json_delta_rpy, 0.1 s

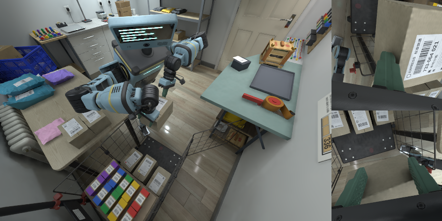R 479 -313 969, -25 -11 -96, -94 -21 27, 65. L 428 -122 978, 4 -40 -92, 13 -91 40, 0. Base. Camera 818 -483 1490, -46 44 -77, 71 71 -2

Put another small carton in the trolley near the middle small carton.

{"right": {"position": {"x": -0.6, "y": 0.1, "z": -17.8}, "rotation": {"roll": -0.1, "pitch": 0.0, "yaw": -0.3}}, "left": {"position": {"x": -0.2, "y": -0.3, "z": -17.1}}}
